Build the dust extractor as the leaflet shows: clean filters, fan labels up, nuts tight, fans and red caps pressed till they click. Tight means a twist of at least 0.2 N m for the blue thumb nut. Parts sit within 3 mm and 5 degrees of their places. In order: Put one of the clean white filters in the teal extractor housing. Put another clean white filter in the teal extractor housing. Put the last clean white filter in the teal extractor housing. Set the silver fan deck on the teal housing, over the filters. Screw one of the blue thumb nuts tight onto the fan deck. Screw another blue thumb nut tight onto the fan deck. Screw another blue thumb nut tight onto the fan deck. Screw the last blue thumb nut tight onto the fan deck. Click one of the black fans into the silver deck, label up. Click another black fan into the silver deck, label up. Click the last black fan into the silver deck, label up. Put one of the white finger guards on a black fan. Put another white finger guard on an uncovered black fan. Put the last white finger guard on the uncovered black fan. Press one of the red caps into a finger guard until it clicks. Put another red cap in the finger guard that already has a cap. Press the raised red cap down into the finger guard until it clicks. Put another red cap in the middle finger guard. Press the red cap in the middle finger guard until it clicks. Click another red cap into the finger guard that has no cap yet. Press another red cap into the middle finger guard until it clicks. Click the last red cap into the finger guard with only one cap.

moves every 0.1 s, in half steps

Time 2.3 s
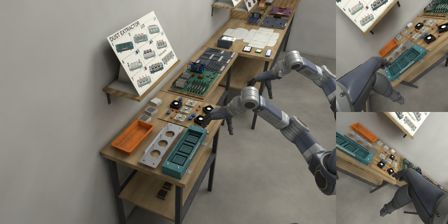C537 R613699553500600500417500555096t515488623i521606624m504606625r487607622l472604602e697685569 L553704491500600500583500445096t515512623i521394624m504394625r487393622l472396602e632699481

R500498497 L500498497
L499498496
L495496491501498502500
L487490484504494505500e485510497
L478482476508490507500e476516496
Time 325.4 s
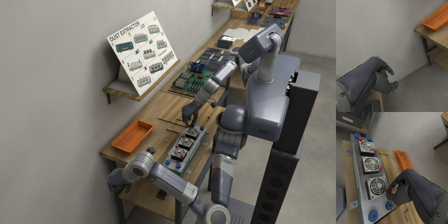C537 R525743545500600501405500468003t515532624i516556626m506544568r490541560l479540555e596678617 L452729429500600499589499455011t515471625i515435626m507456574r490460566l479461560e535717389

hold
hold
hold
hold
hold
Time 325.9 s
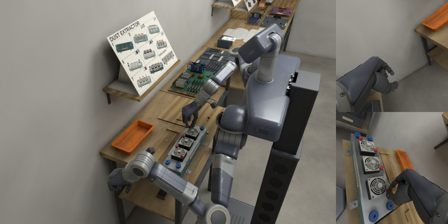C537 R525744545500600501405500469003t515532624i516556626m506544568r490541560l479540555e596678617 L452729429500600499589499455011t515471625i515435626m507456574r490460566l479461560e535717389

R504500502
hold
hold
Rt500504499i500496499
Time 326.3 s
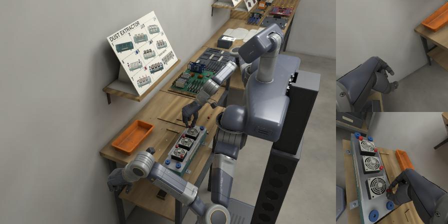C537 R525744545500600501405500468003t516533624i516556626m506544568r490541560l479540555e596678617 L452729429500600499589499455011t515471625i515435626m507456574r490460566l479461560e535717389

Rt500501500i500499500
Rt500499500i500501500
Rt500497500i500502500
R500490500t500496500i500503500
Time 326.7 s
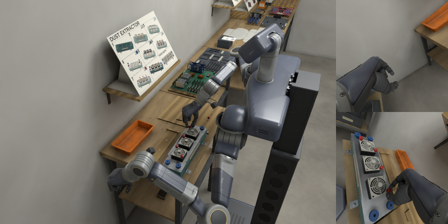C537 R525744546500600501405500469005t516531624i516559626m506544568r490541560l479540555e596678617 L452729429500600499589499455011t515471625i515435626m507456574r490460566l479461560e535717389

R499480498499500498500t500495500i500504500
R488482492t500496500i499508499m500500502r500500502l500500502
R475490489t500499500i499506499m500499504r500499504
R482502491r500499504
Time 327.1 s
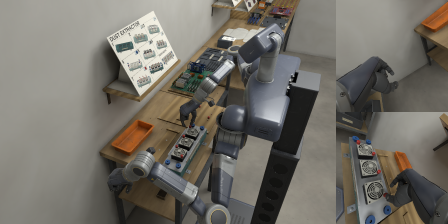C537 R522741544500600500405501468012t515527624i515565625m506544571r491540563l479540556e592676616 L452729429500600499589499455011t515471625i515435626m507456574r490460566l479461560e535717389

R496512498m500499503l500500502
R503516500t500501500m500500502r500500502
R501520502t500503500m500500502l500500502
R501518502t501504500
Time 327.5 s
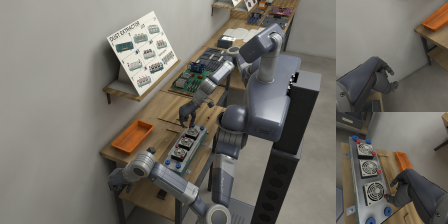C537 R522742543500600500405501468014t513526624i515566625m506543573r491540566l479540558e591678616 L452729429500600499589500455011t515471625i515435626m507456574r490460566l479461560e535717389

R501514504l500499501
R501502504
R500490503l500499501e506488501 Le499500498
R501488502t502503500
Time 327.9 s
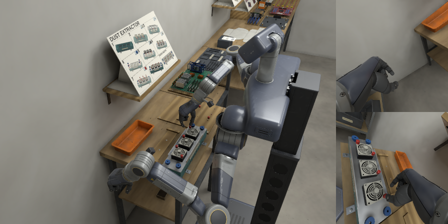C537 R521741544501600501405501468012t515528625i515566625m506543574r491540566l478539559e591676616 L452729429501600499589499455011t515471625i515435626m507456574r490460566l479461560e535717389

Rt501503499
Rt500501500
Rt499499500
R501498502t499494500i500504500
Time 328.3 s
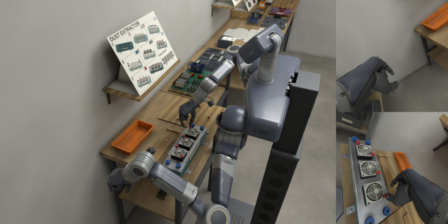C537 R522740544500600500405500469010t516529624i515566625m506543574r491540566l478539560e591676616 L452729429500600499589499455011t515471625i515435626m507456574r490460566l479461560e535717388

R505490509t499493500i500506500
R508480522
R517480546
R525488568
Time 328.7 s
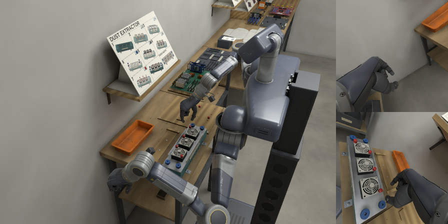C537 R524737551500600500405500468020t515523624i515572625m506543574r491540566l478539560e599672617 L452729429500600499589499454011t515471625i515435626m507456574r490460566l479461560e535717388

R532502585e600472495
R535514596e602476488
R535522598
R533528597
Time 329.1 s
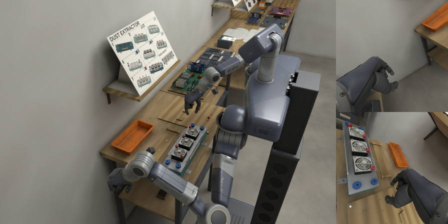C537 R530740569500600500405500469020t515522624i515572625m506543574r491540566l478539560e621668614 L452729429500600499589499455011t515471625i515435626m507456574r490460566l479461560e535717389

R532528595
R533528597
R535528596
R535526596e543540480
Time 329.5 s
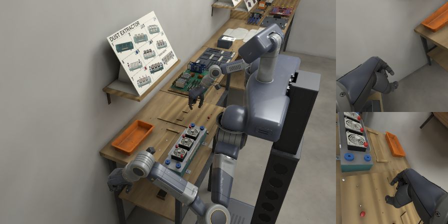C537 R538747593500600500405500469020t515522624i515572625m506543574r491540566l478539560e636675610 L452729429500600499589499455011t515471625i515435626m507456574r490460566l479461560e535717389

R533524597e530538483
R532524595e523534487
R530526587e511532491
R527528576e503530495
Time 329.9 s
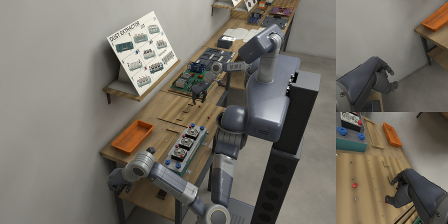C537 R545753614500600500405500469020t515522624i515572625m506543574r491540566l478539560e641684606 L452729429500600499589499455011t515471625i515435626m507456574r490460566l479461560e535717388

R519526554e500524497
R512524534e494522499
R507514515e496508501
hold
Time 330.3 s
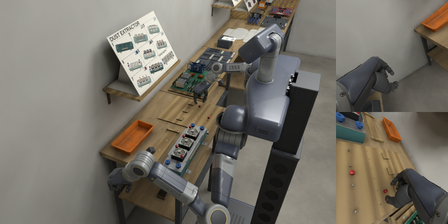C537 R547757620500600500405500468020t515522624i515572625m506543574r491540566l478539560e641688606 L452729429500600499589499455011t515471625i515435626m507456574r490460566l479461560e535717388

hold
hold
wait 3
R500498497
hold
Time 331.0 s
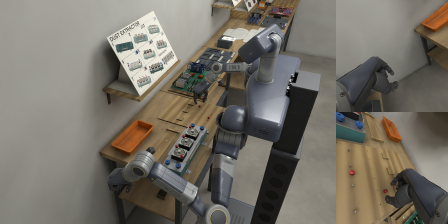C537 R547757620500600500405500469020t515522624i515572625m506543574r491540566l478539560e641687606 L452729429500600499589499455011t515471625i515435626m507456574r490460566l479461560e535717388

hold
hold
R500504500t501506500i500495500
R500510500498500501500
R502516499t500506500i499495500
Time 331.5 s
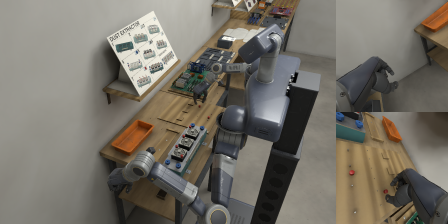C537 R546758620500600500405500468017t515525625i515570625m506543574r491540566l478539560e640689606 L452729429500600499589499455011t515471625i515435626m507456574r490460566l479461560e535717388

R502518499t500505500i500495500
R502520499t500504500i500495500
R502518499t500504500i501494500
R502514499t500504500i501494500
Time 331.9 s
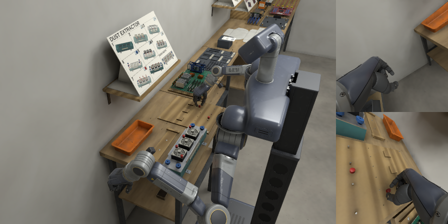C537 R546762620500600499405500468006t515532625i515563626m506543574r491540566l478539560e640691606 L452729429500600499589499455011t515471625i515435626m507456574r490460566l479461560e535717388

R502510499t500504500i501494500
Rt499505500i500494500
Rt500501499i500498499
Rt500506498i500494498m500500499r499500499l500500499
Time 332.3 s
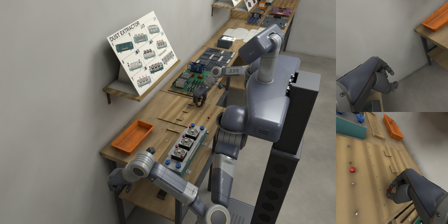C537 R546764620500600499405500468002t515534625i516559626m506543574r491540566l478539560e640692605 L452729429500600499589499455011t515471625i515435626m507456574r490460566l479461560e535717388

Rt501509497i501491497m500500497r500500497l501500497
hold
Rt501509497m500500497r500500497l501501497
Rm500500497r500500497l501501497
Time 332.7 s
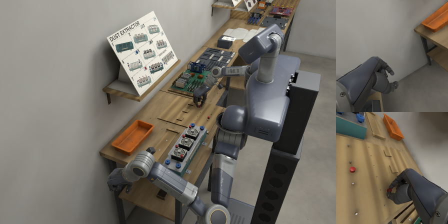C537 R546764620500600499405500468001t515535624i516558626m506543571r490540563l479539557e640692605 L452729429500600499589499455011t515471625i515435626m507456574r490460566l479461560e535717388

Rm500500497
Rm500500497r500500497l500500498
hold
R502498499t501508498i502491497m500500497r500501497l500500498
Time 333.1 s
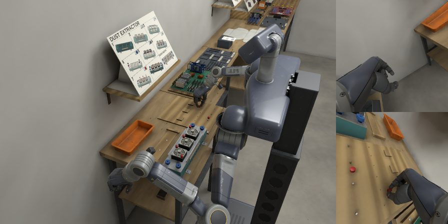C537 R546764620500600499405500468001t515535624i516558626m507544568r491540559l479540554e640692605 L452729429500600499589499455011t515471625i515435626m507456574r490460566l479461560e535717388

R501484494
R497468487
R494454468m500500497r499501499l500501499e504464505
R491446448e508454504
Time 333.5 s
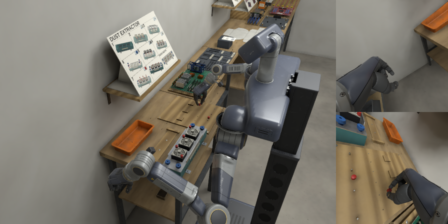C537 R545756615500600500405500469001t515535624i517558626m507544564r490541557l479540552e641688606 L452729429500600499589499455011t515471625i515435626m507456574r490460566l479461560e535717388

R487446428e505454503
R483450413m500501499r500501499l500501499e501456504
R481458404e489454509
R480464400e482452512
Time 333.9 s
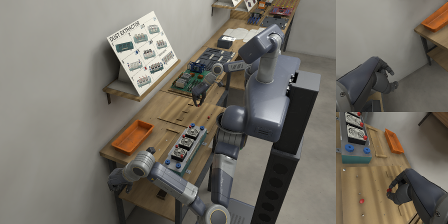C537 R541746596500600500405500469002t515535624i517558626m507545563r490542556l478542551e641677607 L452729429500600499589499455011t515471625i515435626m507456574r490460566l479461560e535717388

R480470400e472452516
R478474399e454454520
R480476397e445456522
R480478397e430466522
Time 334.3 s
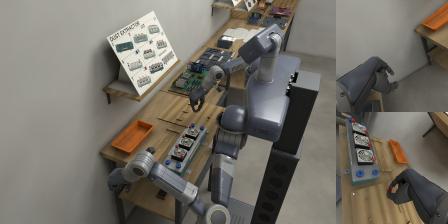C537 R537741576500600500405500468002t515535624i517558626m507545563r490542556l478542551e631667611 L452729429500600499589499455011t515471625i515435626m507456574r490460566l479461560e535717388

R480484397e421488524
R479486396498500501500e412512526
R479488396e398528524
R479490396
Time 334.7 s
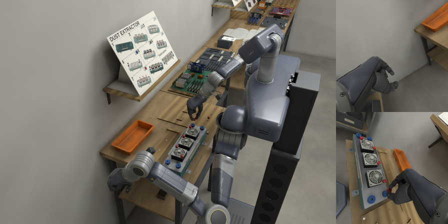C537 R531737550500600500405500468002t515535624i517558626m507545563r490542556l478542551e611668616 L452729429500600499589499455011t515471625i515435626m507456574r490460566l479461560e535717388

R480494397t502509497r500501499
R480498397
R479502396e350538469
R480504397e353530450
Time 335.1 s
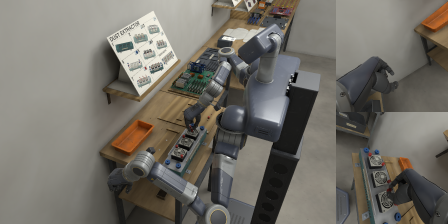C537 R526737527500600500405500468001t516535624i517558626m507545563r490543556l478542551e579678613 L452729429500600499589499455011t515471625i515435626m507456574r490460566l479461560e535717388

R482506403e369528439
R484510415e393526433
R489514436e427520449
R495514460
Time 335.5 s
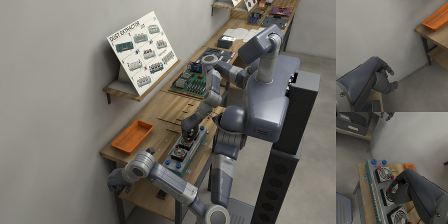C537 R523740511500600500405500468001t516535624i517558626m507545563r490543556l478542551e555683599 L452729428500600499589499455011t515471625i515435626m507456574r490460566l479461560e535717388

R500508482
R502502496
hold
hold
hold
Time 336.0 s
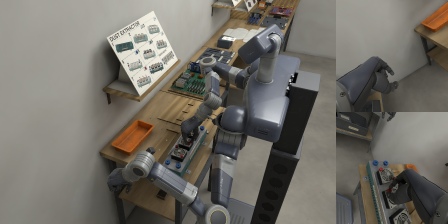C537 R522741509500600500405500468001t516535624i517558626m507545563r490543556l478542551e553684597 L452729429500600499589499454011t515471625i515435626m507456574r490460566l479461560e535717388

hold
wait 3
R503500503
R500504503
R500506503
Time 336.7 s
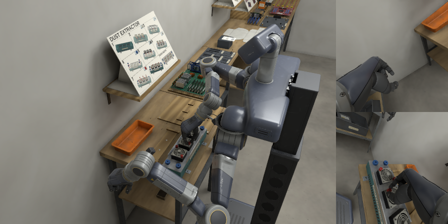C537 R522741510500600500405500468001t516535624i517558626m507545563r490543556l478542551e553685597 L452729429500600499589499455011t515471625i515435626m507456574r490460566l479461560e535717388

R501506502
R503508500
R503508500
R503508500
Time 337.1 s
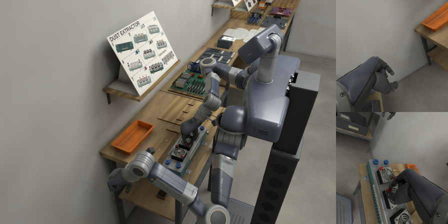C537 R522743510500600500405500468001t516535624i517558626m507545563r490543556l478542551e553686597 L452729429500600499589499455011t515471625i515435626m507456574r490460566l479461560e535717388

R503508500
R503506500
hold
Rt502508498
